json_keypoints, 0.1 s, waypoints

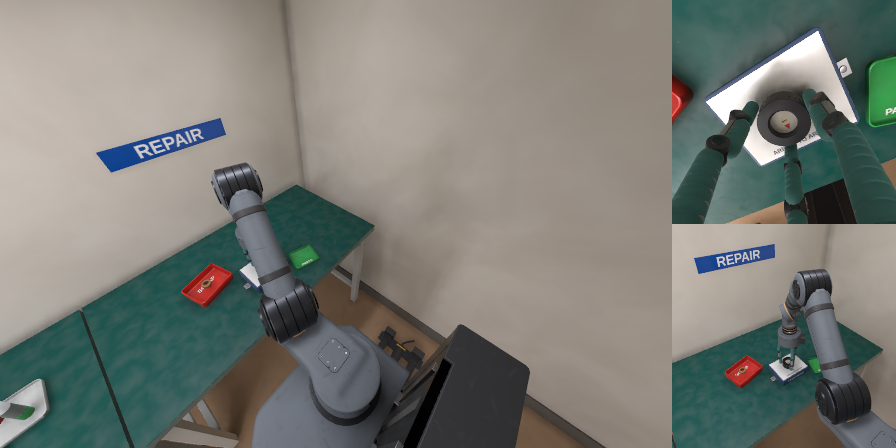R 587 -121 63, 0 0 -100, 22 -98 0, 61. Camera -6 106 808, 48 -55 -69, -76 -65 0
{"arm": {"points": [586.8, -120.5, 183.2, 577.6, -81.1, 63.2, 595.5, -159.9, 63.2]}}

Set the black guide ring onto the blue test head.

{"arm": {"points": [586.7, -120.6, 183.2, 576.7, -78.5, 63.2, 596.1, -162.8, 63.2]}}
